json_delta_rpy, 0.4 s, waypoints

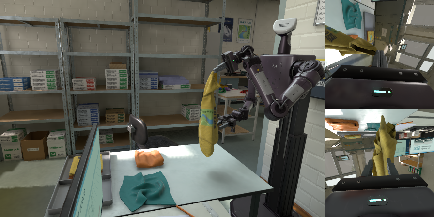R 465 -16 238, 91 36 -20, -37 93 0, 40. L 549 52 597, 88 0 -47, 47 0 88, 0. Base. Camera 1134 1093 662, -26 -94 -24, -97 26 2

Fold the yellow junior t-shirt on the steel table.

{"right": {"position": {"x": 16.4, "y": -2.3, "z": -6.6}, "rotation": {"roll": 0.4, "pitch": -1.1, "yaw": -5.4}}, "left": {"position": {"x": -0.2, "y": 0.2, "z": 0.2}, "grip": 0.01}, "base": {"forward": 0.0, "left": 0.1, "turn_left": 0.0}}
